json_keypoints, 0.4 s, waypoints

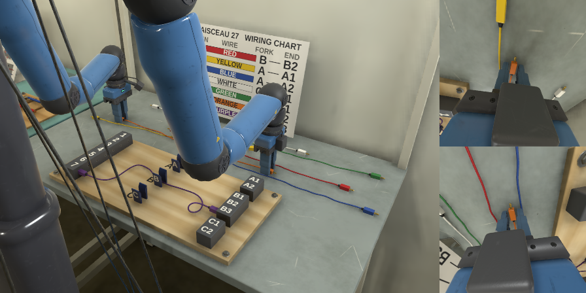R 500 -208 865, 0 0 -100, -100 0 0, 20. L 503 376 865, 0 0 -100, 100 10 0, 20. Base. Camera -378 -611 1534, 71 46 -53, 54 -84 0
{"right": {"points": [500.4, -207.9, 985.4, 519.9, -208.0, 865.3, 480.1, -208.0, 865.5]}, "left": {"points": [503.0, 375.6, 984.7, 522.7, 378.1, 864.7, 483.0, 374.2, 864.8]}, "base": [0.0, 0.0, 0.000]}

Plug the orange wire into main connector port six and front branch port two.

{"right": {"points": [500.3, -207.9, 985.5, 510.4, -208.0, 865.4, 489.5, -208.0, 865.5]}, "left": {"points": [502.9, 375.6, 984.5, 512.7, 377.0, 864.5, 492.8, 375.1, 864.5]}, "base": [0.1, 0.1, 0.000]}
